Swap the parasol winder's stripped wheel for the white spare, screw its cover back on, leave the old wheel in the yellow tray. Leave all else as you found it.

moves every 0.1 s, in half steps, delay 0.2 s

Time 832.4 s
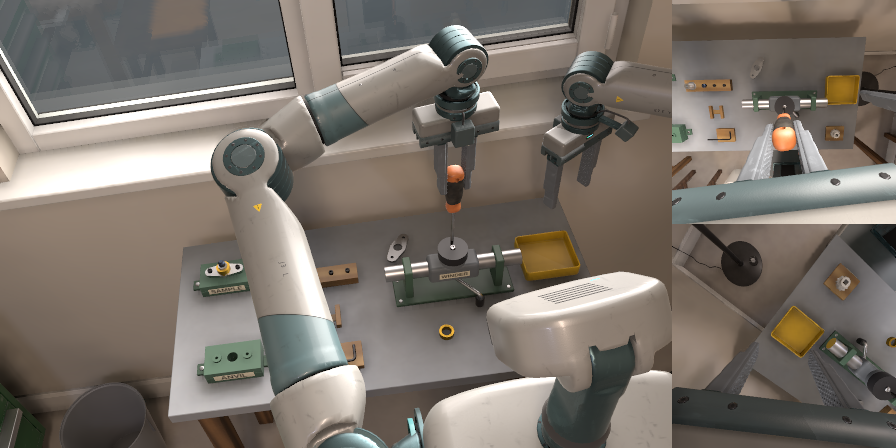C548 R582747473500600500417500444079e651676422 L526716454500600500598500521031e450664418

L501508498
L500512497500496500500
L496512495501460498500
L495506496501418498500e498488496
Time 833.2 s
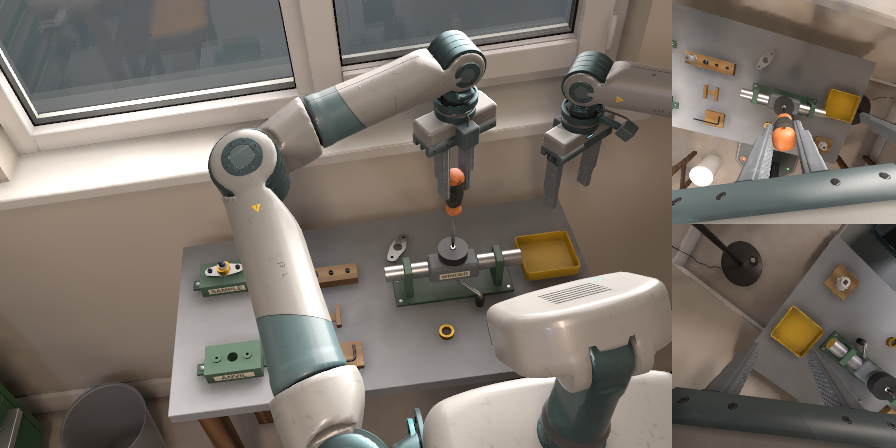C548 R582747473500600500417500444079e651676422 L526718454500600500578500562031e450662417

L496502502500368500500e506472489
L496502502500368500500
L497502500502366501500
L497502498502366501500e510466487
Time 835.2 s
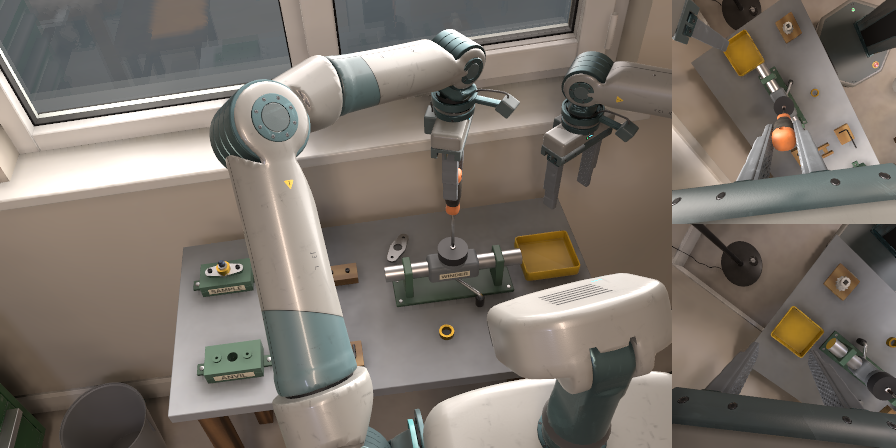C548 R582747473500600500417500444079e651676422 L525718454500600499479499402031e461631402

hold
hold
hold
hold
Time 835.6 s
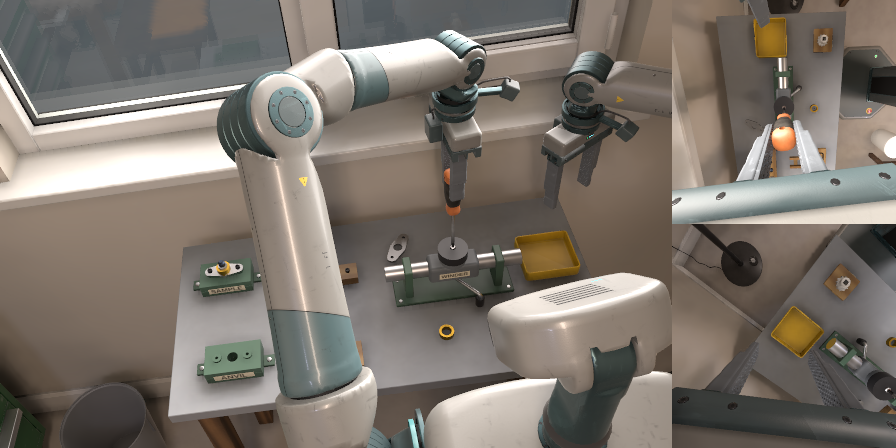C548 R582747473500600500417500444079e651676422 L526718454500600500520500402031e465627399

L498492499
L500482497502508501500
L500480497502544501500
L498484499500586500500e479528519
L497494498500616500500e470542530
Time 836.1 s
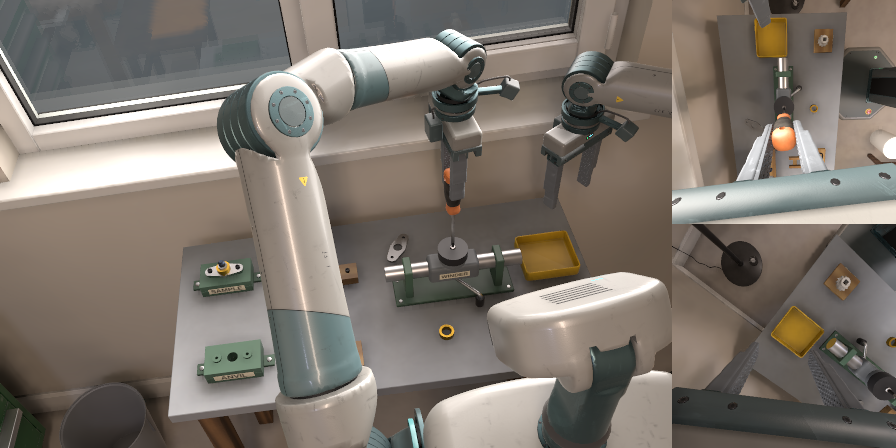C548 R582747473500600500417500444079e651676422 L526717454500600500518500402031e464627399

L496498502498628499500
L498498499500632500500e469550535
L498498499500632500500
L500498497500632500500e480546530
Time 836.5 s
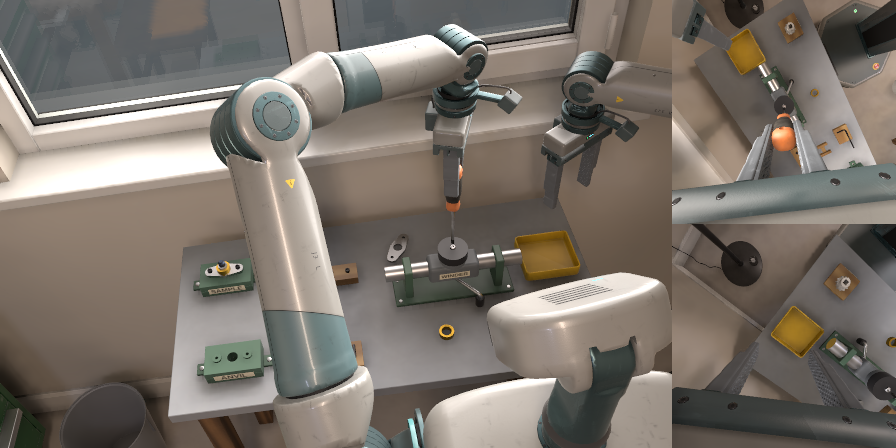C548 R582747473500600500417500444079e651676422 L525716454500600500454500411031e458634403

L500498497500632500500
L500498497500634500500e487546528
L500498497500634500500
L498498496500632500500e491544526
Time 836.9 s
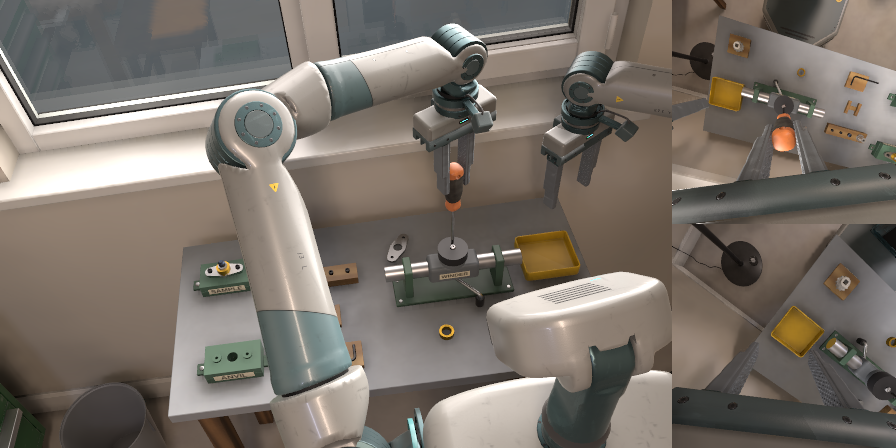C548 R582747473500600500417500444079e651676422 L526716454500600500405500470031e454641408

L500498497500632500500
L500498497500632500500e495540524
L500498497500634500500
L500500497500634500500e497538520
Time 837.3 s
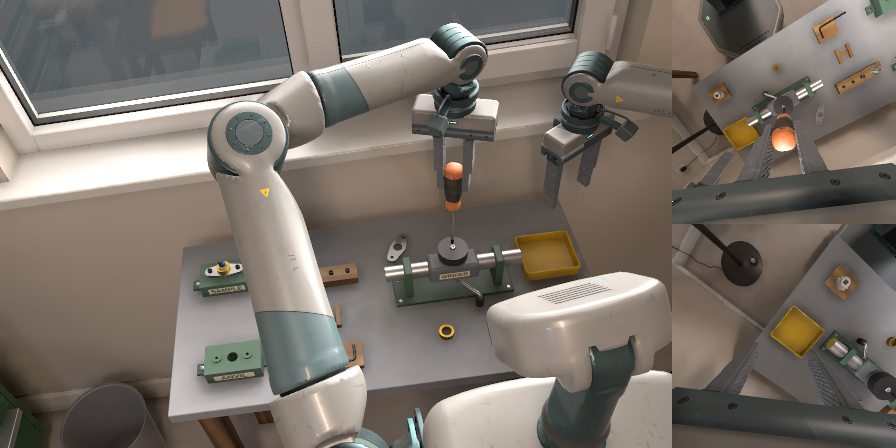C548 R582747473500600500417500444079e651676422 L526716454500600500407500537031e453646410

L500500497500632500500
L500498497500632500500
L500498497500632500500e500538517
L500498497500634500500
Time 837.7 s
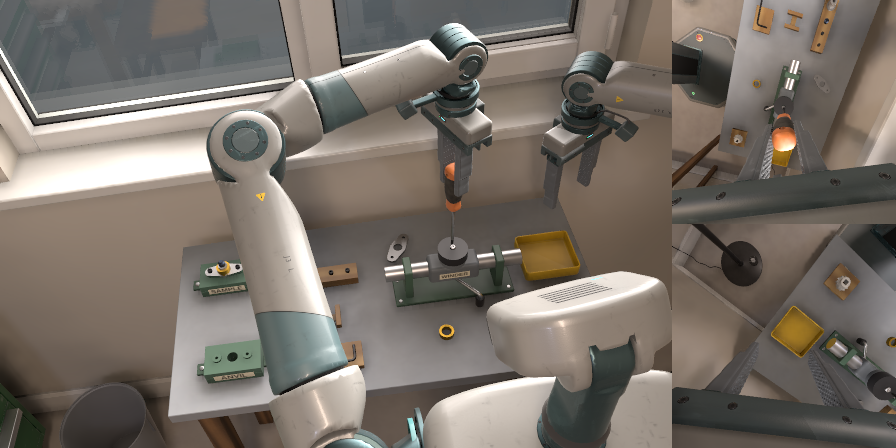C548 R582747473500600500417500444079e651676422 L526716454500600500470500595031e451654414

L498498496500634500500e499534514
L498498496500634500500
L496498495501632498500e496532512
L498498496500632500500
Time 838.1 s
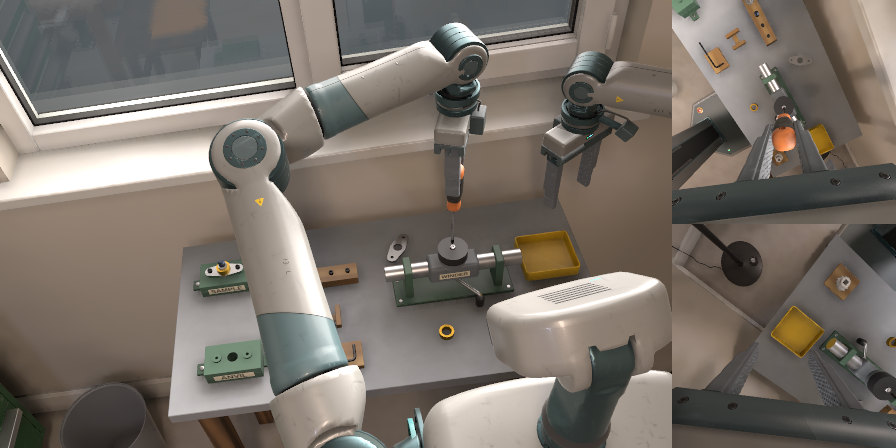C548 R582747473500600500417500444079e651676422 L526716454500600500537500593031e451659416

L498498496500626500500
L498498496500590500500e501522508
hold
hold
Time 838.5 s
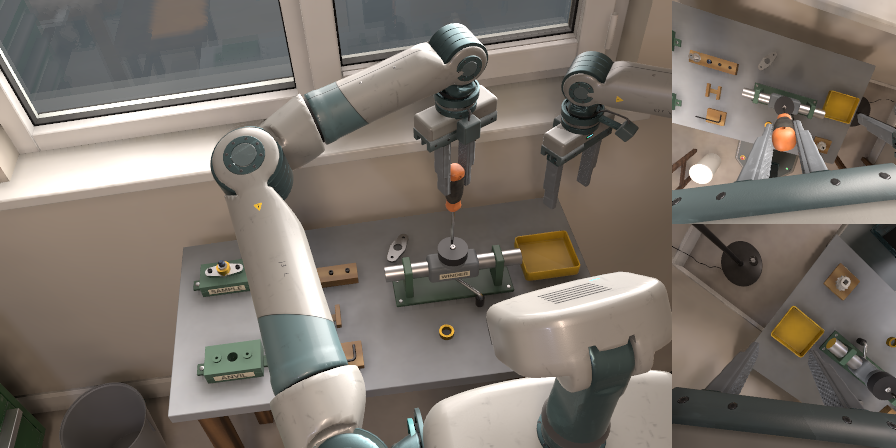C548 R582747473500600500417500444079e651676422 L526716454500600500592500540031e451664418

L500498497500504500500
hold
hold
hold
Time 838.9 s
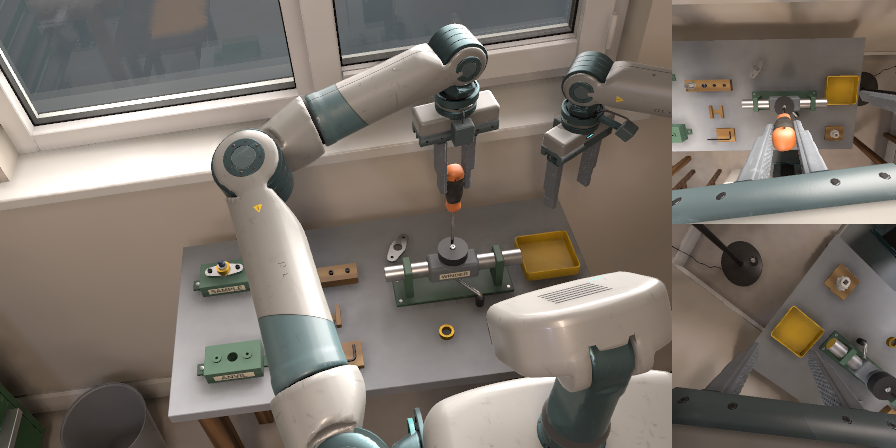C548 R582747473500600500417500444079e651676422 L526716454500600500598500521031e450665419

hold
hold
L495498496
hold
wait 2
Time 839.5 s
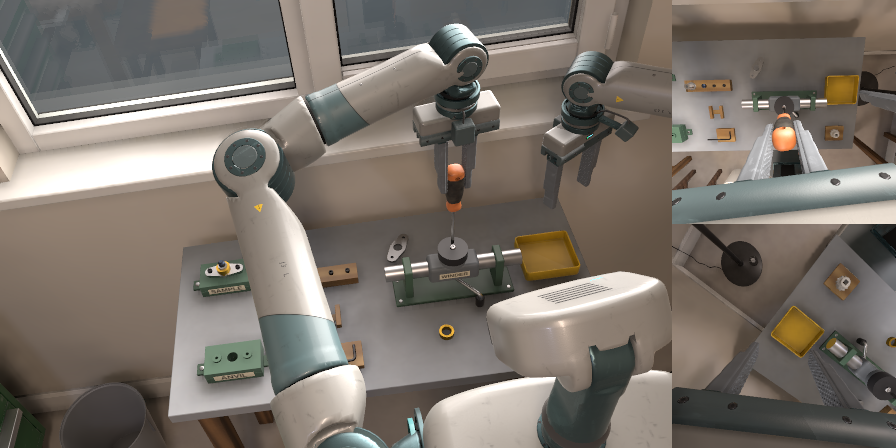C548 R582747473500600500417500444079e651676422 L526716454500600500598500520031e451665419

hold
L501500496
L501504496
L501510496
L500514497
L500510497
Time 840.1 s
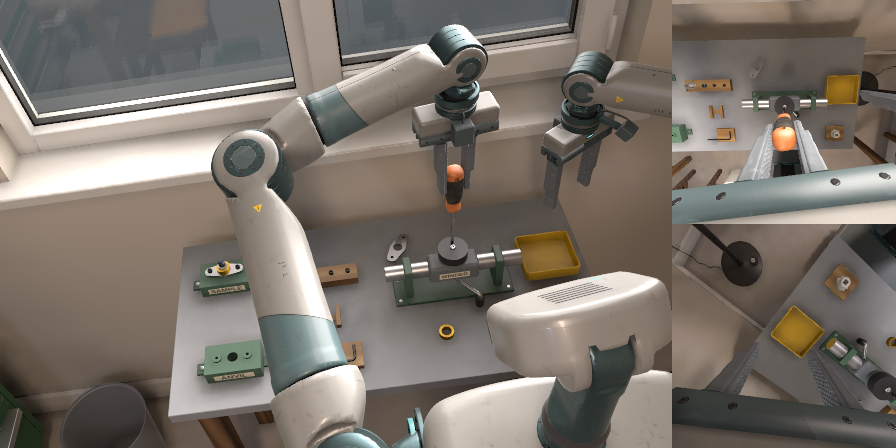C548 R582747473500600500417500444079e651676422 L526716454500600500598500520031e450665419

L498504496501494498500
L497500498500458500500
L498500499500416500500e502484494
L498500499500384500500
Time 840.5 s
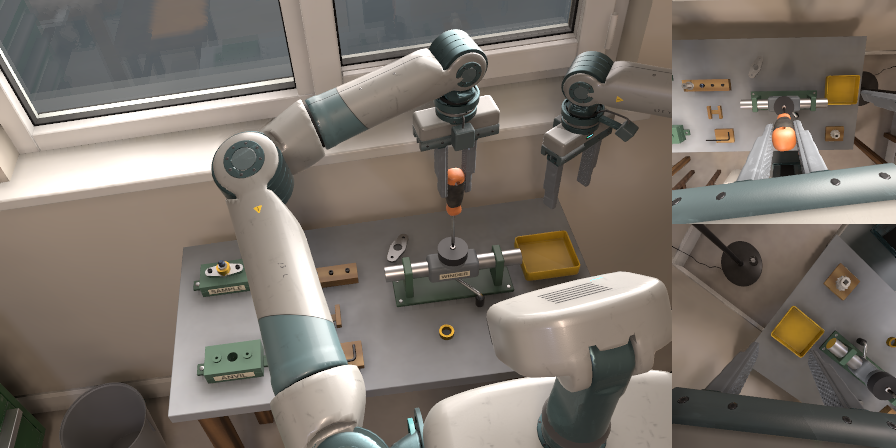C548 R582747473500600500417500444079e651676422 L526718454500600500598500521031e450666419

L501500496502372501500
L501500496502368501500e506472492
L499502502499368502500
L498502499500366500500e507470490
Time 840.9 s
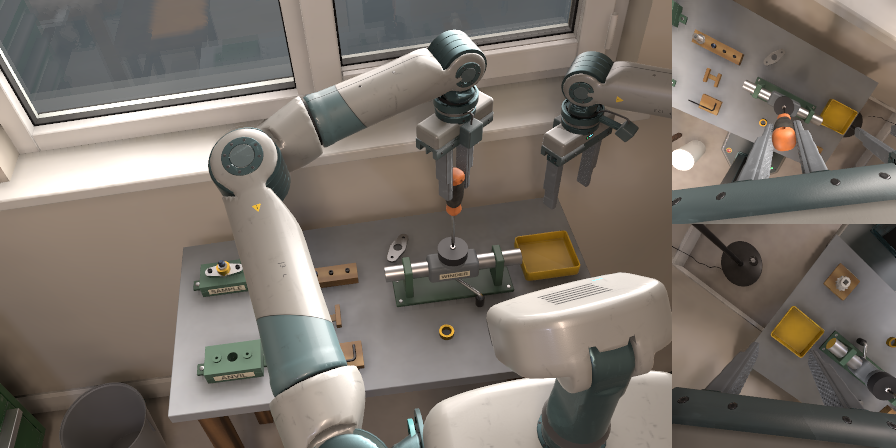C548 R582747473500600500417500444079e651676422 L526718454500600500563499577031e450661417

L497502498500366500500
L496502499500366500500e505468486
L497502500499368502500
L497502500499368502500e514466488
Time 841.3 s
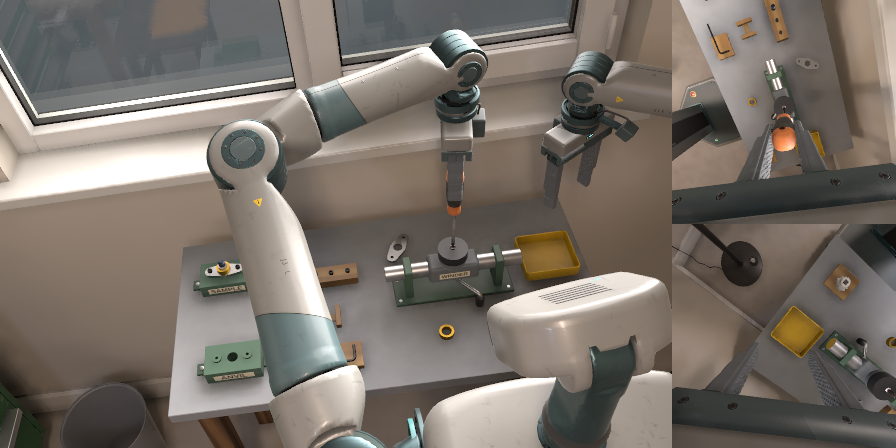C548 R582747473500600500417500444079e651676422 L526718454500600501490499599031e450656415

L497502500499368502500
L496502499499366502500e514466485
L494502498500366500500
L492502497500366500500e515464484
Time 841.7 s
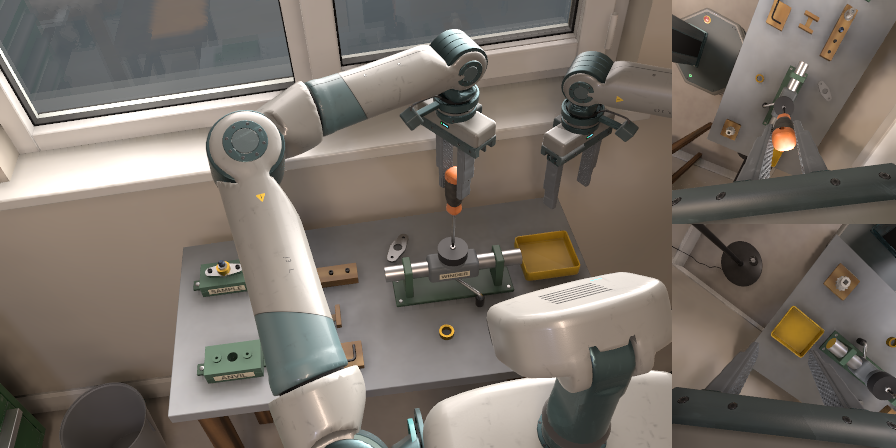C548 R582747473500600500417500444079e651676422 L526718454500600500423500564031e452650412

L496502499499366502500e518462483
L497502498499366502500
L495502496499368502500
L498502496500368503500e525462479
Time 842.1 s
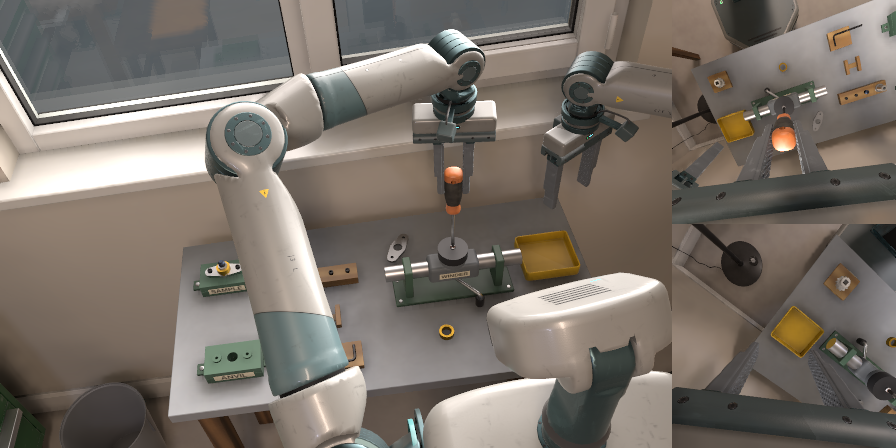C548 R582747473500600500417500444079e651676422 L526718454501600500400501500031e452645409

L495502496499368502500
L495502496499366502500e534458478
L497502498499366502500
L495502496499366502500e541456475
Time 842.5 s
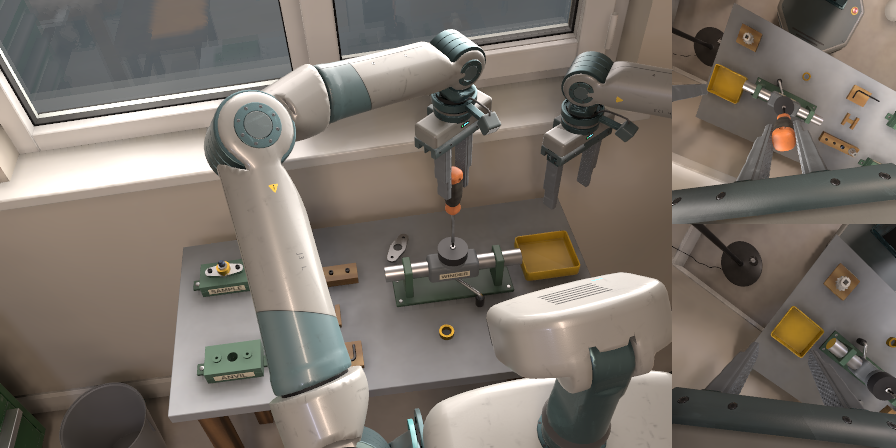C548 R582747473500600500417500444079e651676422 L525718454501600500436501423031e457636405

L499502494500374503500
L498502496500410503500
hold
hold
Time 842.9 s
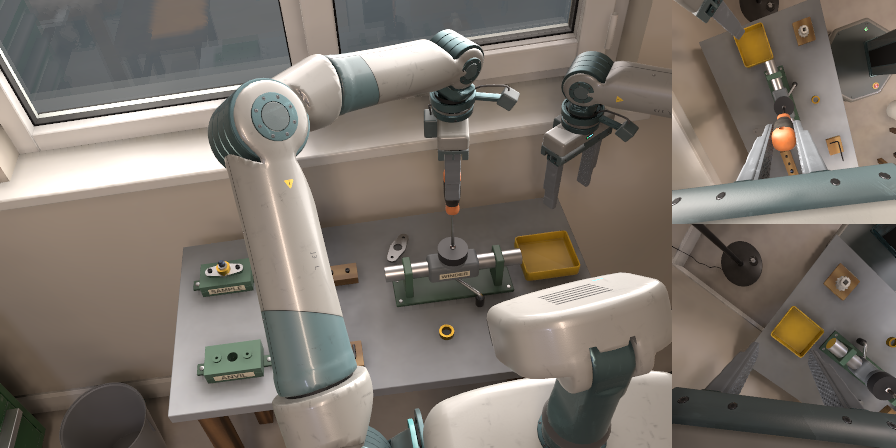C548 R582747473500600500417500444079e650676422 L525718454501600500507500400031e462629400

L497502498
hold
hold
L498492496
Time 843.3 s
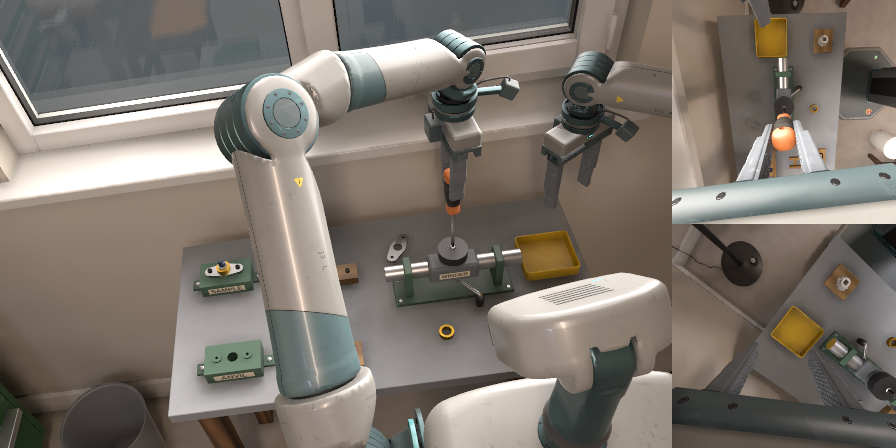C548 R582747473500600500417500444079e650676422 L525718454500600500520500402031e463628400

L498482493502508501500
L497480498500544500500
L497484498500586500500e482528521
L498494499500616500500e475542531
L498496499500628500500
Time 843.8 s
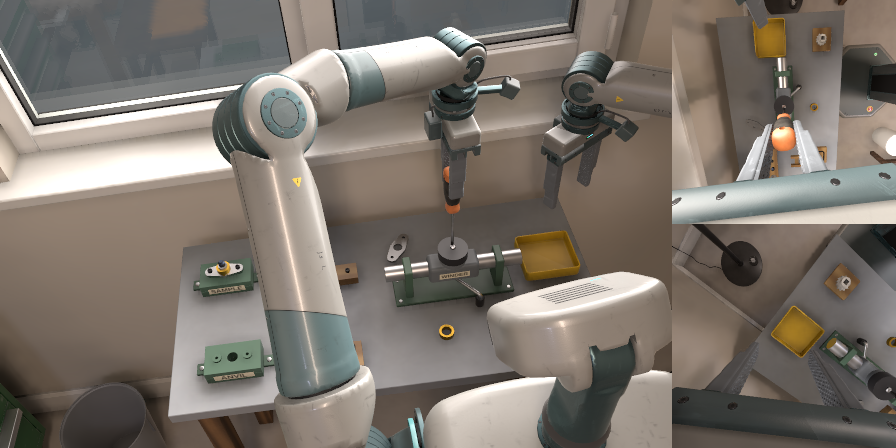C548 R582747473500600500417500443079e651676422 L525716454500600500507500400031e461629400

L498498499500632500500e475550534
L500498497500632500500
L501498498500632500500e482548531
L501498498500632500500
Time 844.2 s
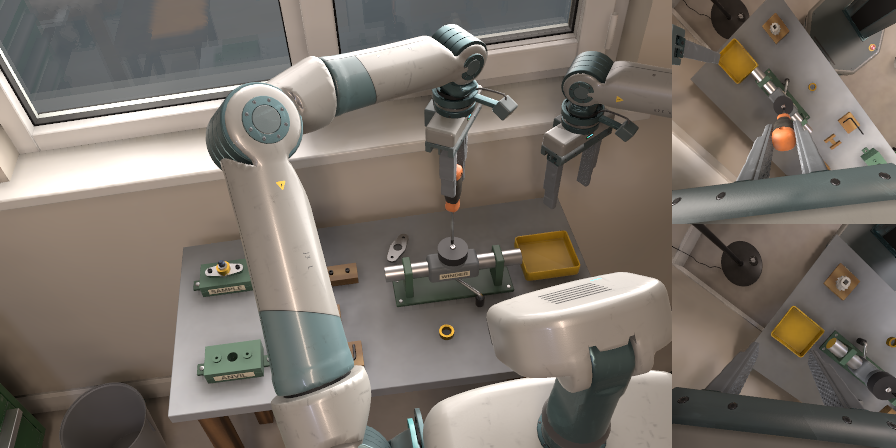C548 R582747473500600500417500444079e651676422 L525715454500600500437500422031e456636405

L500498497500632500500e487546528
L500498497500634500500
L500498497500634500500e492544524
L500498497500634500500
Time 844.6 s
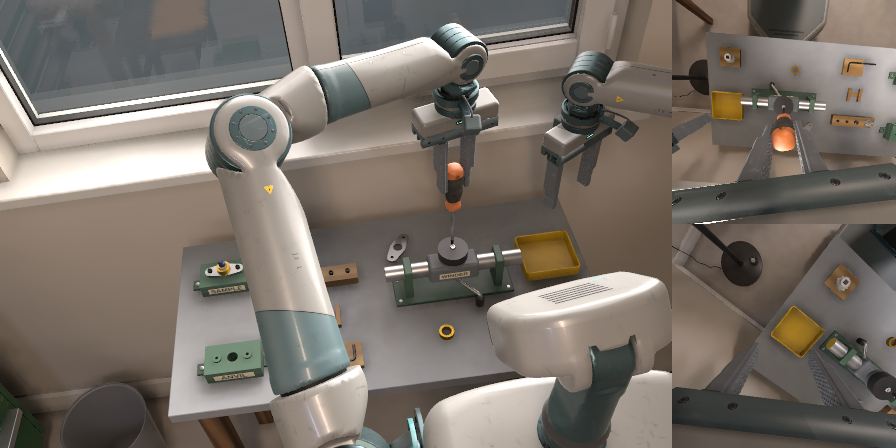C548 R582747473500600500417500444079e651676422 L526715454500600500402500479031e454642408

L500498497500632500500e496540522
L500500497500632500500
L498498499500632500500e499536519
L498498496500632500500
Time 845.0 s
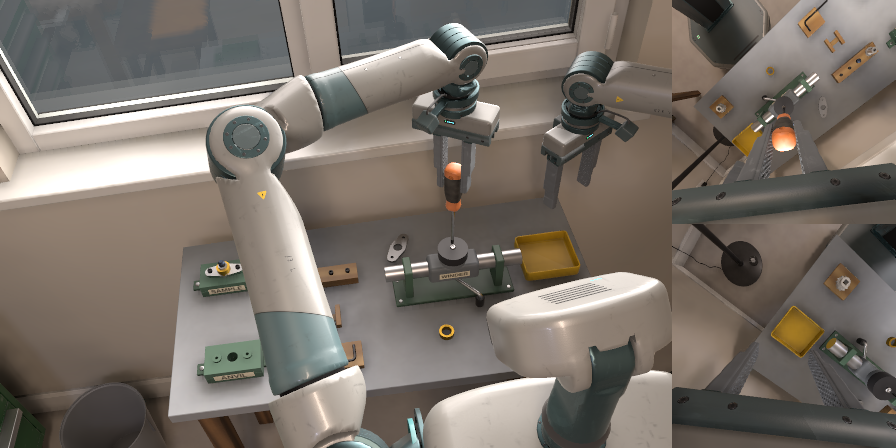C548 R582747473500600500417500444079e651676422 L526715454500600500422500563031e451651413

L500498497500632500500
L501498496500634500500e500536517
L500500497500634500500
L500498497500634500500
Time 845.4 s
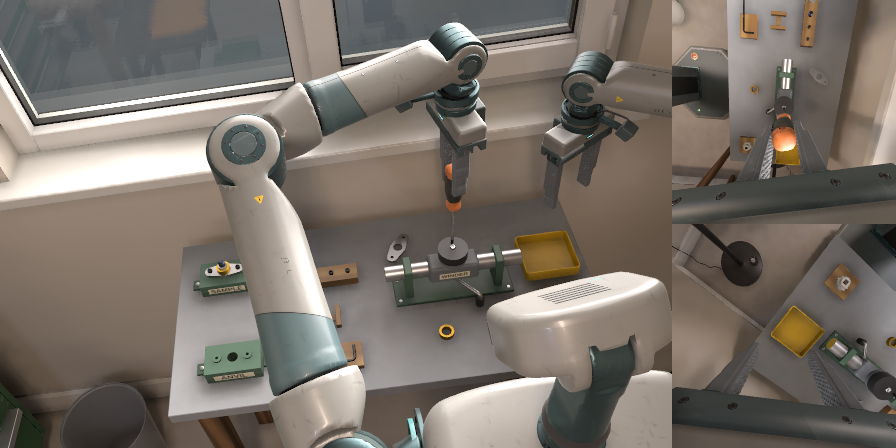C548 R582747473500600500417500444079e651676422 L526715454500600500489500599031e451657415

L498500496500632500500e500534513
L498498496500632500500
L496498495501632498500
L495496494501626498500e499530512
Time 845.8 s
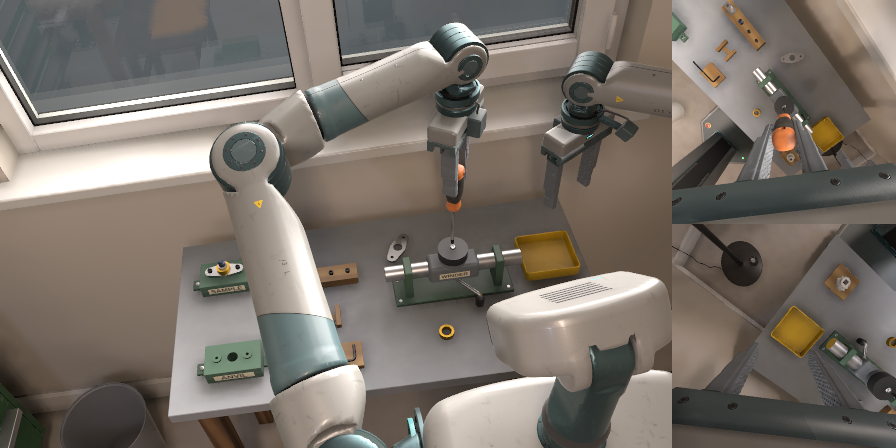C548 R582747473500600500417500444079e651676422 L526716454500600500562501578031e451662418

L497498498500590500500e500520507
L497498498500548500500
hold
L500498497
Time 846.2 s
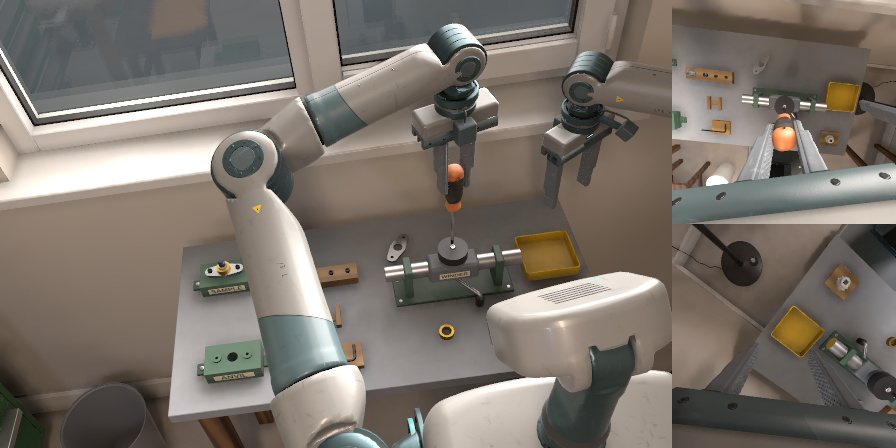C548 R582747473500600500417500444079e651676422 L526715454500600500597500524031e450665419

hold
hold
L501500498
L504504498
L504510498
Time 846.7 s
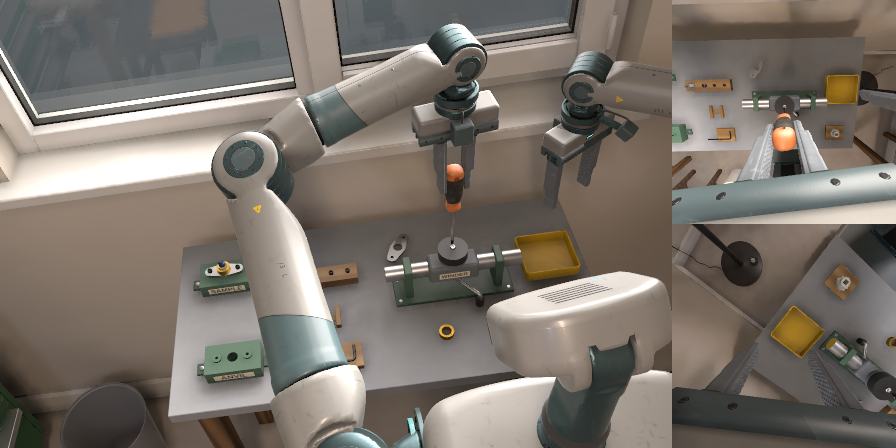C548 R582747473500600500417500444079e651676422 L526715454500600500598500520031e450666419

L501514498
hold
L498506499500494500500
L500502497501458498500
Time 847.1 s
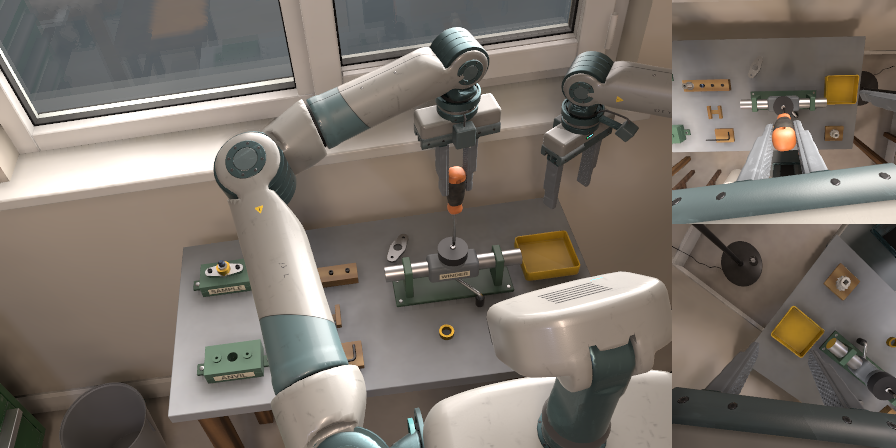C548 R582747473500600500417500444079e651676422 L526717454500600500598500520031e451667419

L500502497501416498500e499486494
L498500499501384498500
L498500499501372498500
L500500500500368500500e503476492
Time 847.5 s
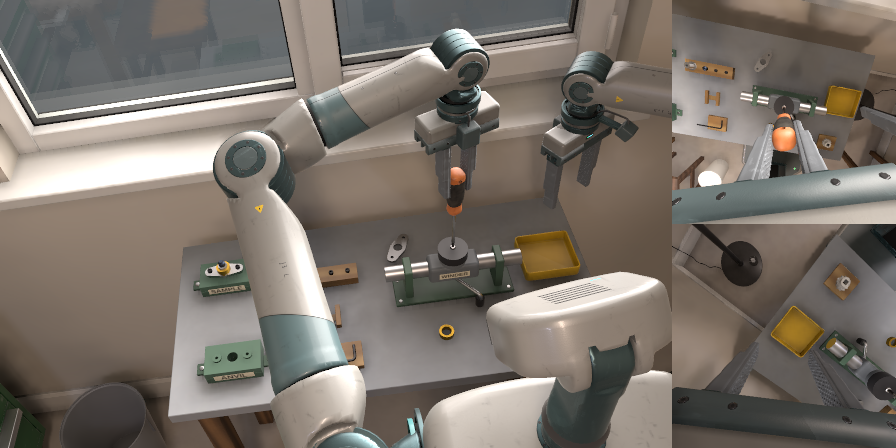C548 R582747473500600500417500444079e651676422 L526718454500600500588500548031e451666419

L500500500500366500500
L500500500500366500500e506468489
L501500498502368501500
L501500498502368501500
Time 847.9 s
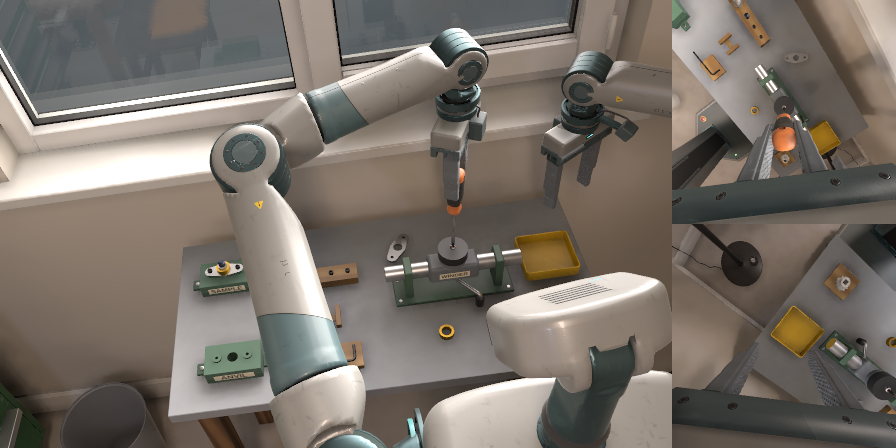C548 R582747473500600500417500444079e651676422 L526718454500600500529500596031e450661417

L500500497502368501500e507470488
L496500499501366498500
L496500499501366498500e504468485
L494500498501366498500
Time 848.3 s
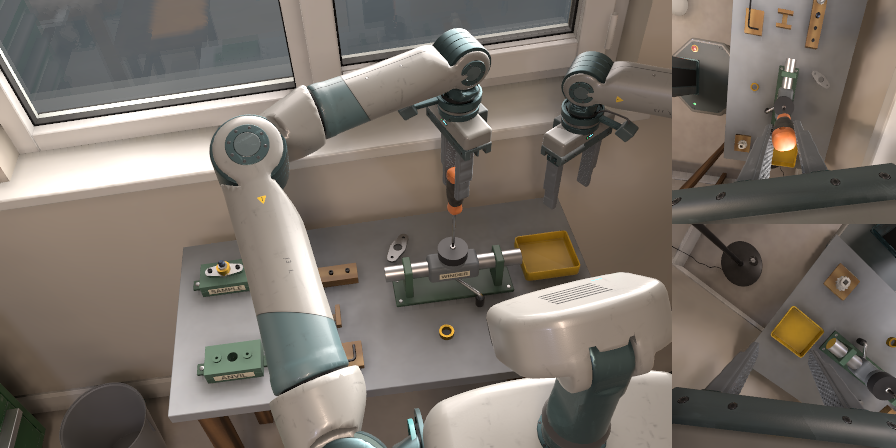C548 R582747473500600500417500444079e651676422 L527718454499600500453500588031e452655415

L496500499500366500500e511466486
L497502498500366500500
L497502498500368500500e518462483
L497502498500368500500
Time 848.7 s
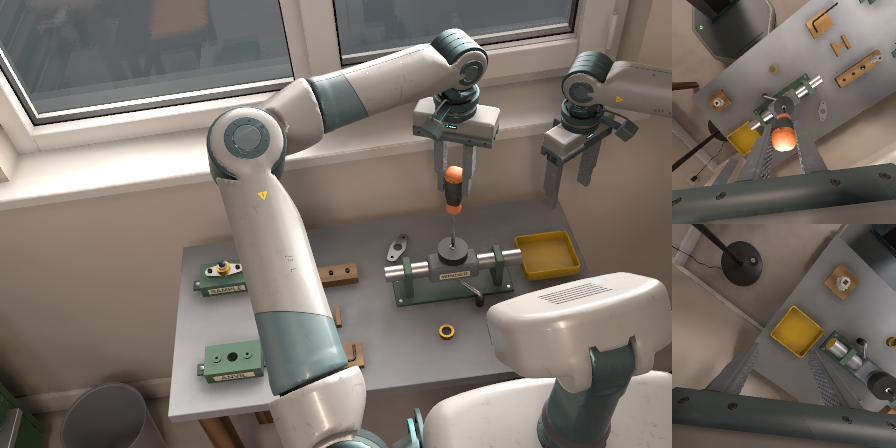C548 R582747473500600500417500444079e651676422 L526718454500600500404500529031e452649412

L497502498500368500500
L495502496500366500500e521462481
L495502496500366500500
L496502495500366500500
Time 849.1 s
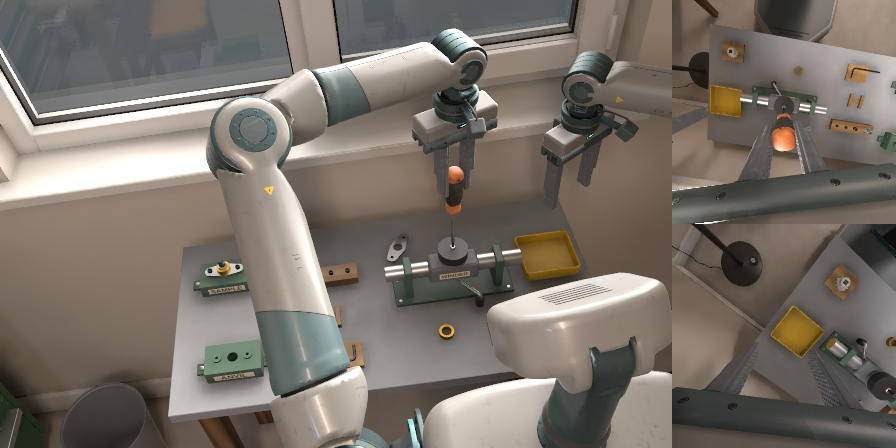C548 R582747473500600500417500444079e651676422 L526718454500600500417500445031e455641408

L496502495500368500500e531460478
L500502497499368502500
L500502497499374502500
L498502499499410502500
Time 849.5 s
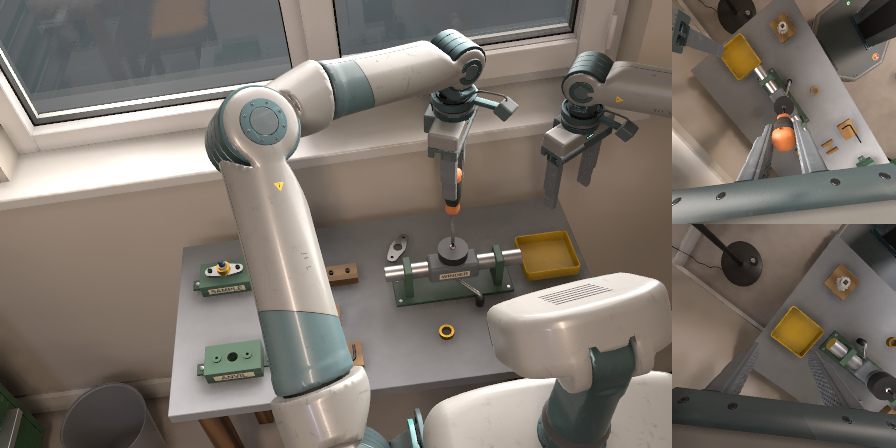C548 R582747473500600500417500444079e650676422 L525718454501600500480500402031e459633403

L497502498500452500500
hold
L495502496
L498502496502500501500
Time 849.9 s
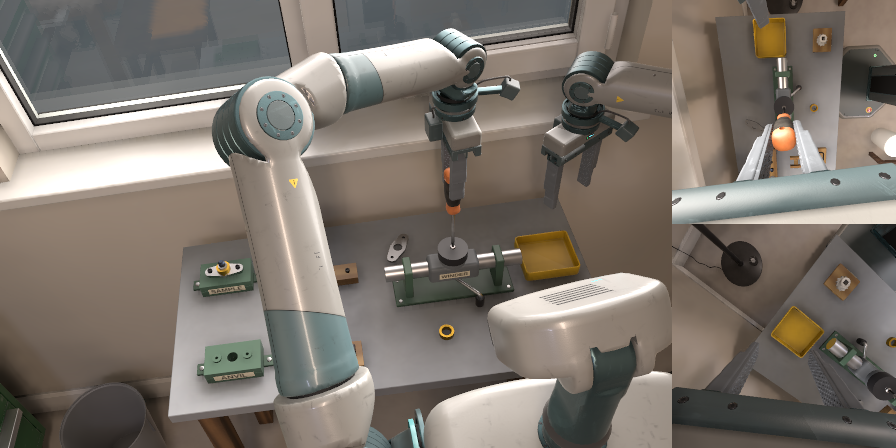C548 R582747473500600500417500444079e650676422 L525718454500600500520500402031e461630401

hold
hold
L500490497
L498482499500508500500e506498499
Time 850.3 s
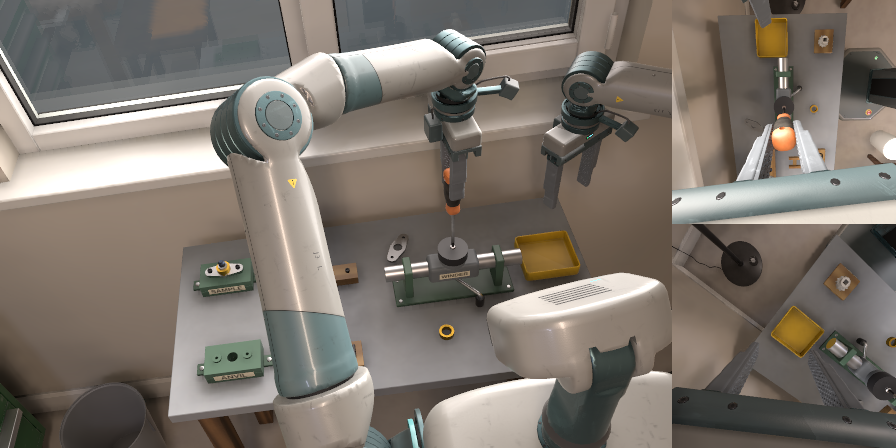C548 R582747473500600500417500444079e651676422 L526718454500600500521500402031e461630401

L498480499500546500500e497508508
L500484497500586500500
L500492497500616500500
L498498499500628500500e473550533
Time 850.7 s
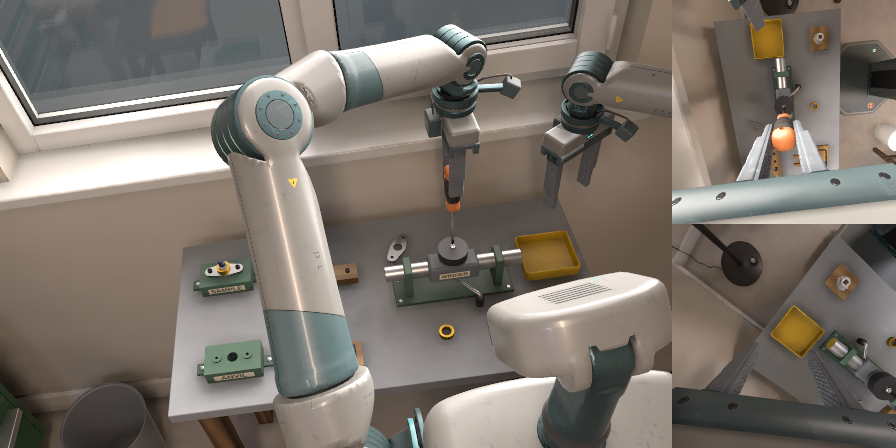C548 R582747473500600500417500444079e651676422 L526715454500600500499500400031e461630401

L498500499500632500500
L498498499500632500500e480548530
L501496498500632500500
L500498497500632500500e487544528
